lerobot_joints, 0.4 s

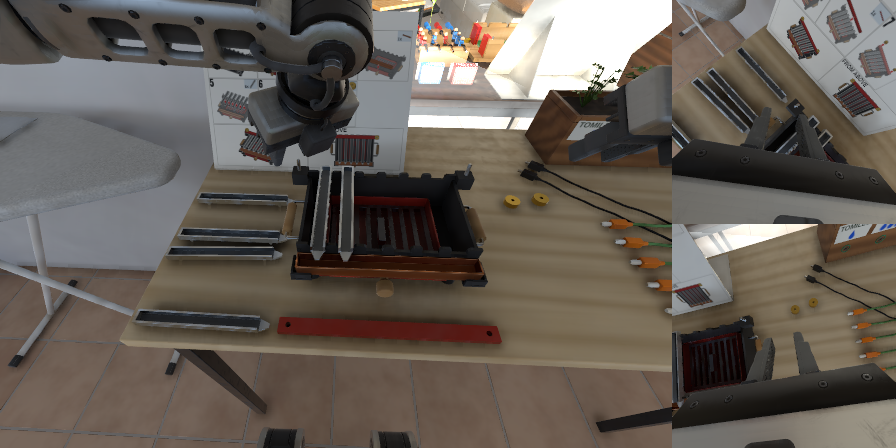R joints 90 80 -69 133 -103 85 53, 413 -300 209, 57 -1 -82, -2 -100 0, 28. L joints 106 18 -97 105 -104 100 118, 465 73 167, 44 30 -85, 57 -82 0, 36. Torso joints 357. Base. Head 1 49. Camera 118 2 407, 66 1 -75, 2 -100 0
{"right_j1.pos": 90.1, "right_j2.pos": 80.0, "right_j3.pos": -68.5, "right_j4.pos": 132.8, "right_j5.pos": -103.4, "right_j6.pos": 85.2, "right_j7.pos": 53.3, "right_grip.pos": 25, "left_j1.pos": 105.8, "left_j2.pos": 17.9, "left_j3.pos": -97.0, "left_j4.pos": 104.5, "left_j5.pos": -104.1, "left_j6.pos": 100.1, "left_j7.pos": 118.3, "left_grip.pos": 32, "t1.pos": 357.1, "forward.pos": 0.0, "left.pos": 0.0, "turn_left.pos": 0.0, "pan.pos": 1.2, "tilt.pos": 48.9}

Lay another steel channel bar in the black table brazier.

{"right_j1.pos": 89.9, "right_j2.pos": 80.1, "right_j3.pos": -68.6, "right_j4.pos": 132.9, "right_j5.pos": -103.6, "right_j6.pos": 85.0, "right_j7.pos": 53.3, "right_grip.pos": 25, "left_j1.pos": 105.2, "left_j2.pos": 19.7, "left_j3.pos": -101.7, "left_j4.pos": 96.9, "left_j5.pos": -101.7, "left_j6.pos": 100.7, "left_j7.pos": 125.3, "left_grip.pos": 32, "t1.pos": 358.3, "forward.pos": 0.0, "left.pos": 0.0, "turn_left.pos": 0.0, "pan.pos": 1.2, "tilt.pos": 48.8}
